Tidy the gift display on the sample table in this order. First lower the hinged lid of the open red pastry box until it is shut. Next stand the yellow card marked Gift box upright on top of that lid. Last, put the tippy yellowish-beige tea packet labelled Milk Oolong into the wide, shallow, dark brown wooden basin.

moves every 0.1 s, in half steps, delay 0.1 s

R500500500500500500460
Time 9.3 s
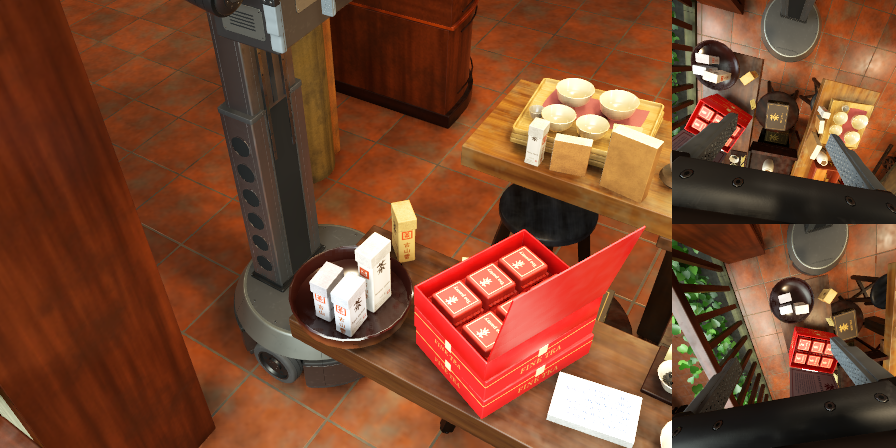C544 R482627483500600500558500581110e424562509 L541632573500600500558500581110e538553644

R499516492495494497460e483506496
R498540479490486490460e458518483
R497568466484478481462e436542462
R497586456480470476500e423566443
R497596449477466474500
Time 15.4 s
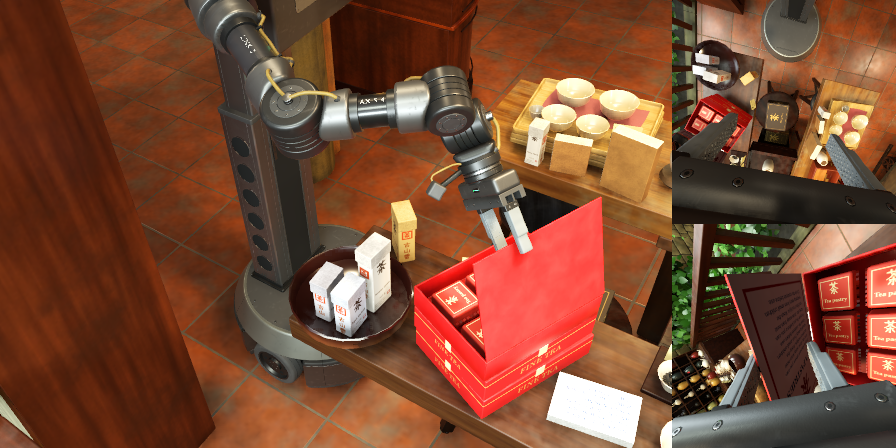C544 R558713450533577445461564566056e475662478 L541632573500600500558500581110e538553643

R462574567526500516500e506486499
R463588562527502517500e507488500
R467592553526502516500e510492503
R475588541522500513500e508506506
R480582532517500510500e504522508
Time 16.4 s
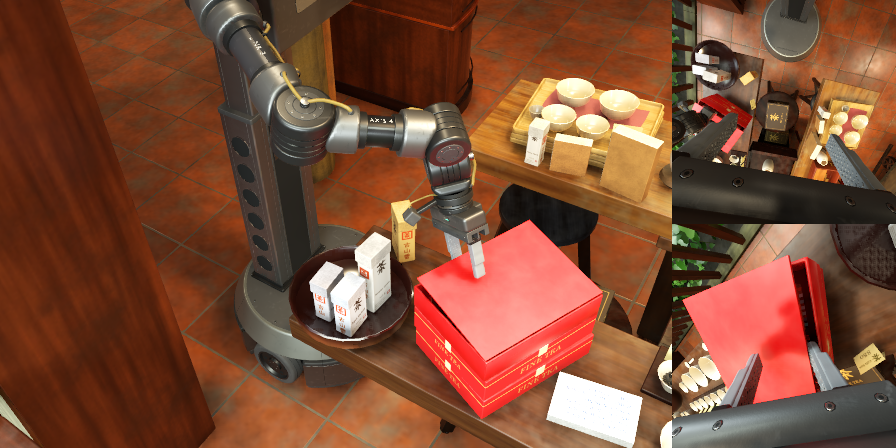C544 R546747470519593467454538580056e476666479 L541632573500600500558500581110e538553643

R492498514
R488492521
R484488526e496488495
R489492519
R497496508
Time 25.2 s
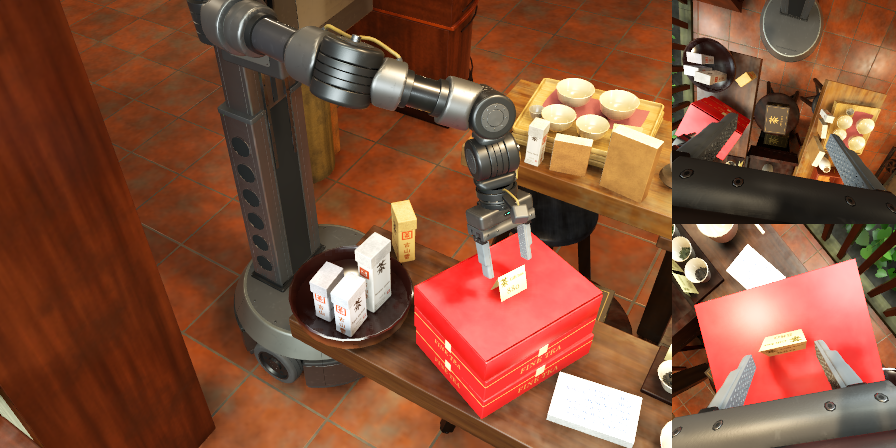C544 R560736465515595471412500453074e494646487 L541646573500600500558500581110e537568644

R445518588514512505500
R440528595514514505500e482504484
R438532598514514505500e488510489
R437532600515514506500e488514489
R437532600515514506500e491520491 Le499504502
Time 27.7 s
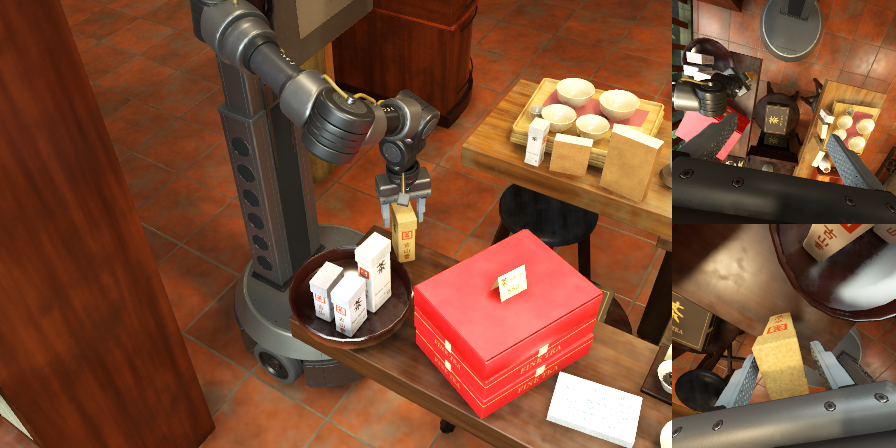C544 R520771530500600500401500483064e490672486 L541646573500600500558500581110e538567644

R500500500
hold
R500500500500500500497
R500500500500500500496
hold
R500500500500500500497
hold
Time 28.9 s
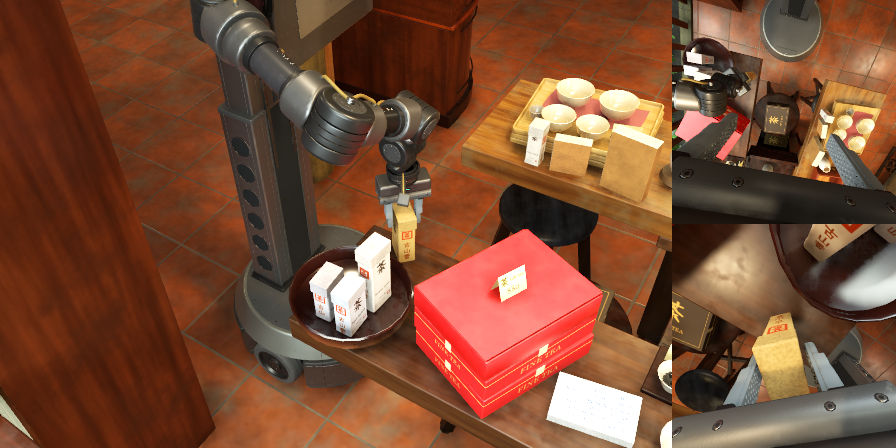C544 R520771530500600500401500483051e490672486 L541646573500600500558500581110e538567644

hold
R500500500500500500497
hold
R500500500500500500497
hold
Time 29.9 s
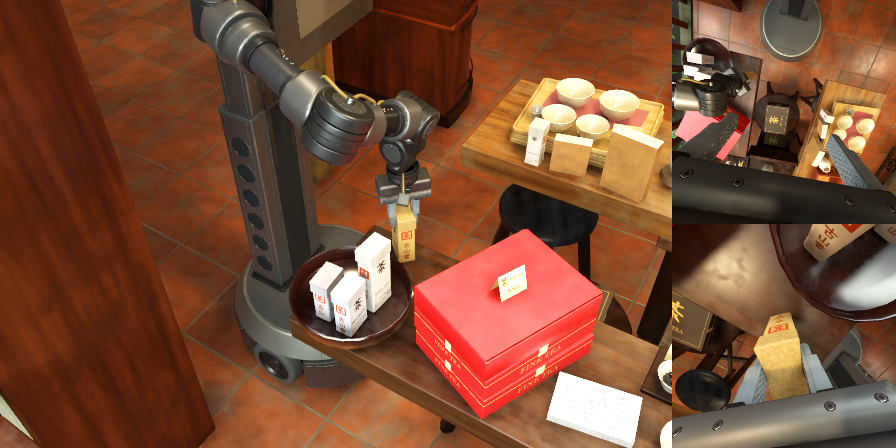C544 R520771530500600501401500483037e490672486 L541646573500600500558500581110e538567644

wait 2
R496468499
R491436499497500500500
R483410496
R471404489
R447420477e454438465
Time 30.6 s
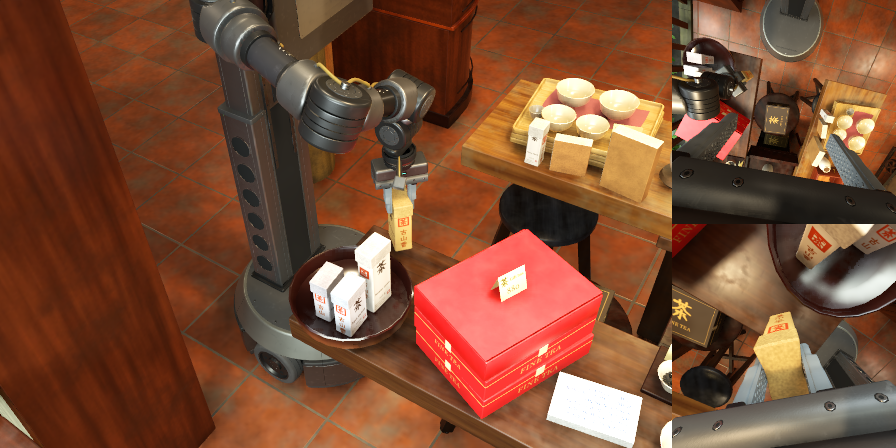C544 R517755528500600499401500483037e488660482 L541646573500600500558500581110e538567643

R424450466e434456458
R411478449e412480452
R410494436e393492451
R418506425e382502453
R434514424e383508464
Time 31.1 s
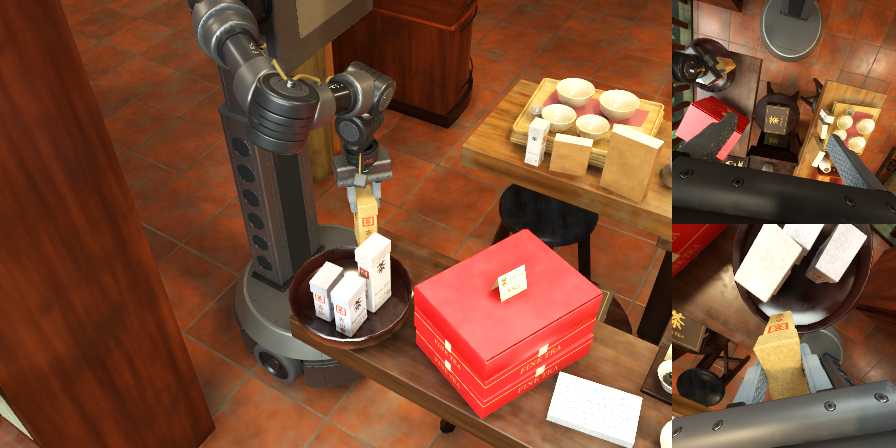C544 R496749515500600500401500483037e463655471 L541646573500600500558500581110e538568644

R457540443e419526479 Le500500500
R476568468e460544491
R492576487
R498570496500500500500
R502556501
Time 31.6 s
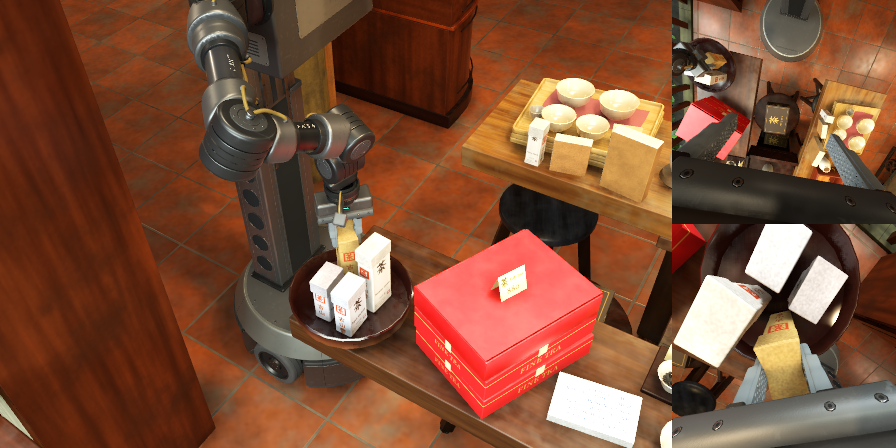C544 R489765506500600500401500483037e452665468 L541646573500600500558500581110e538567644

R500538500
R500518500
hold
hold
hold
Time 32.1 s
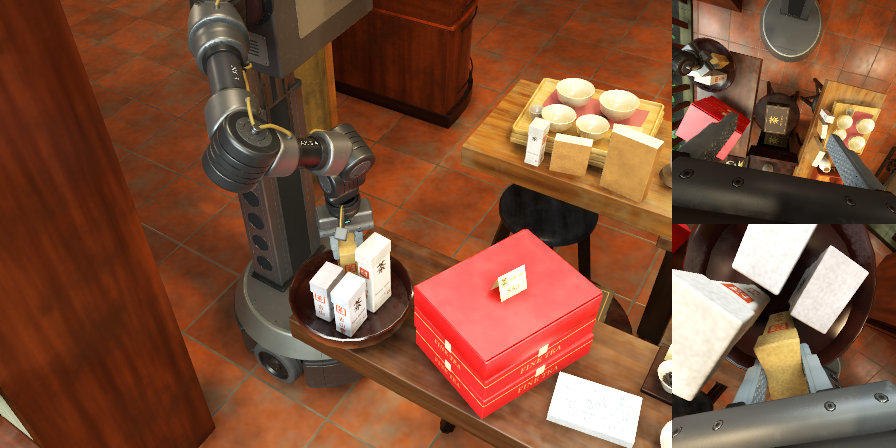C544 R489770506500600500401500483037e452669469 L540646573500600500558500581110e538567644

hold
R499500502500500500519
hold
hold
hold
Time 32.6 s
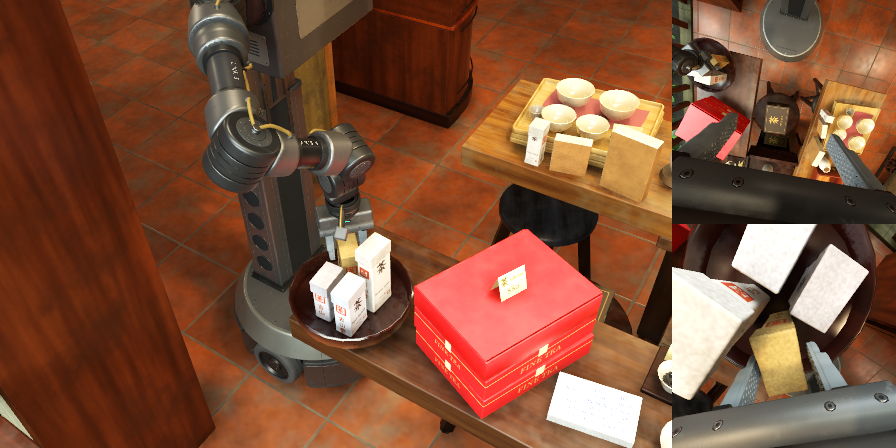C544 R489770506500600500401500483056e452669469 L541646573500600500558500581110e538567643

R500492500
R502474501
R500452500
R497436500
R490426497e485448494
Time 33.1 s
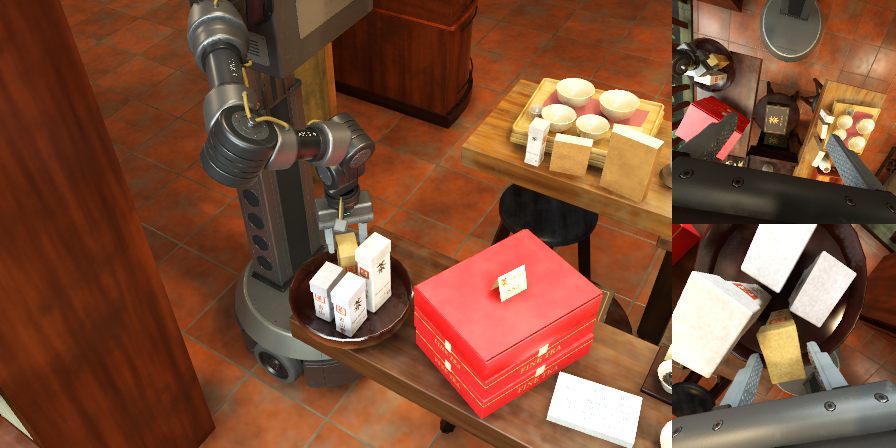C544 R489763506500600500401500483056e452666468 L541646573500600500558500581110e538567644

R477418494e466440493 Le498500499
R465414487e447438492 Le498500499
R456414486502500501500e439436496
R458422487e441436500
R467436491e452446502
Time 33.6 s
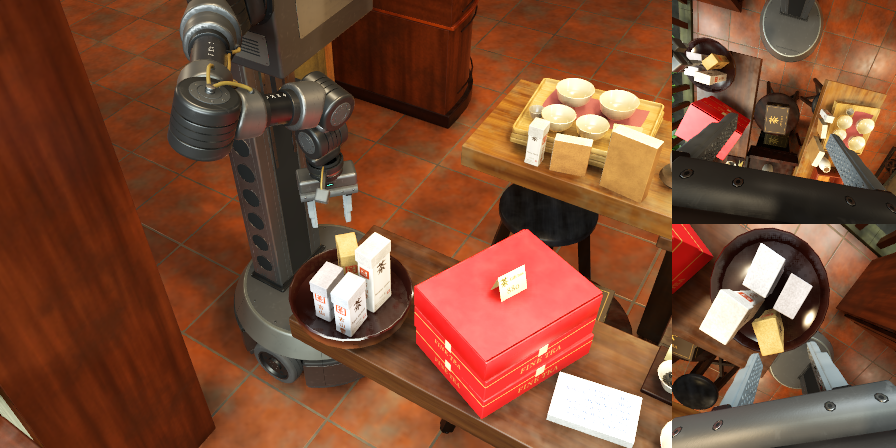C544 R480739503501600500401501483056e438647467 L540646573500600500558500581110e538567643

R477458494e466466503
R490480497
hold
hold
hold
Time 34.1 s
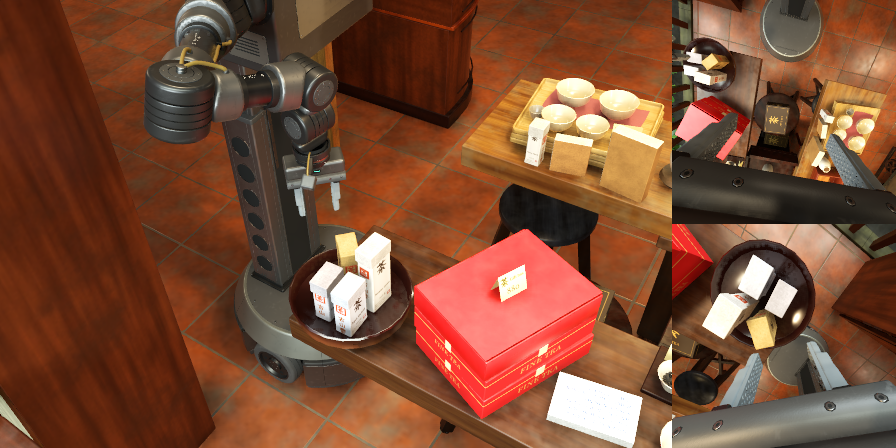C544 R477734503500600500401500483056e434643467 L541646573500600500558500581110e538568644

R500500500
hold
hold
hold
hold
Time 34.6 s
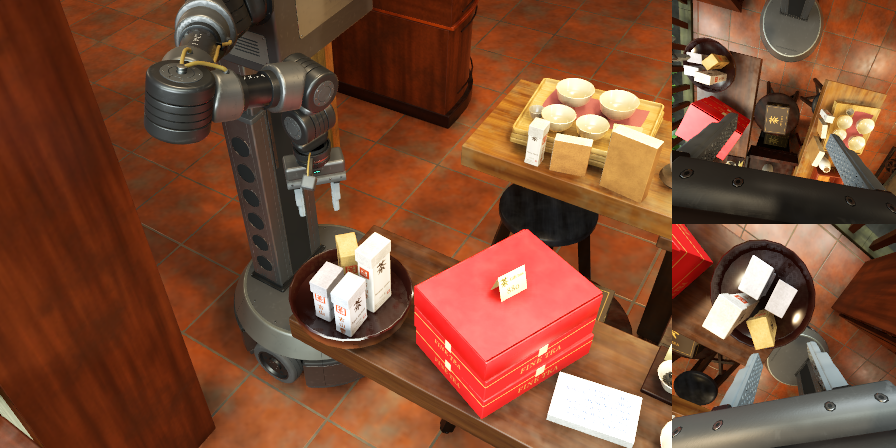C544 R477734503500600500401500483056e434643467 L541646573500600500558500581110e538568644

hold
hold
hold
hold
hold
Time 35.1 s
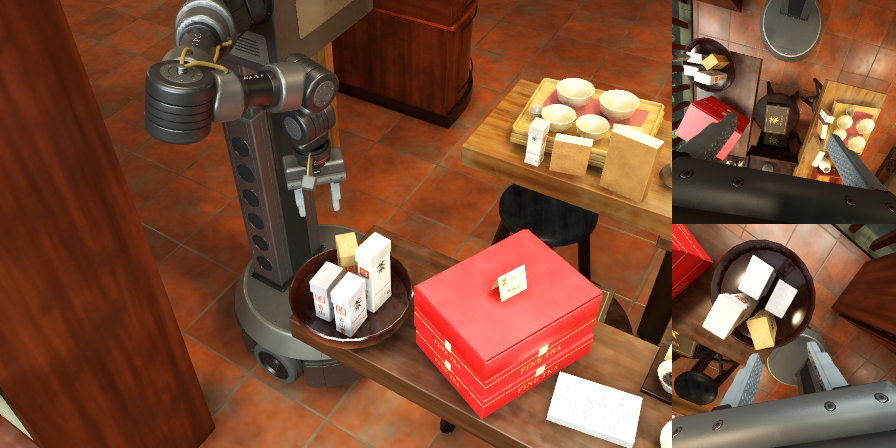C544 R477734503500600500401500483056e434643467 L541646573500600500558500581110e538568644

done
